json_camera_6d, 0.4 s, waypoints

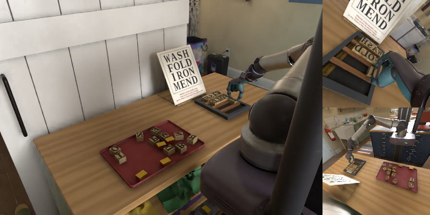R 381 -54 1274, 1 87 50, -60 -39 70, 23, tips 16 21 124, 15 74 125, 6 45 62, -10 43 56, -22 42 51. Base. Camera 636, -3 -87 -49
{"arm": {"position": [0.381, -0.054, 1.274], "rotation": [-0.802, 0.309, -0.512, -0.598, -0.395, 0.698], "gripper": 0.023, "thumb": [0.016, 0.021, 0.124], "index": [0.015, 0.074, 0.125], "middle": [0.006, 0.045, 0.062], "ring": [-0.010, 0.043, 0.056], "little": [-0.022, 0.042, 0.051]}, "base": [0.000, 0.000, 0.000]}

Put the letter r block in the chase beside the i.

{"arm": {"position": [0.346, -0.060, 1.223], "rotation": [-0.892, 0.215, -0.397, -0.451, -0.439, 0.777], "gripper": 0.024, "thumb": [0.015, 0.020, 0.124], "index": [0.015, 0.074, 0.125], "middle": [0.006, 0.044, 0.071], "ring": [-0.010, 0.041, 0.063], "little": [-0.022, 0.040, 0.055]}, "base": [0.000, 0.000, 0.000]}
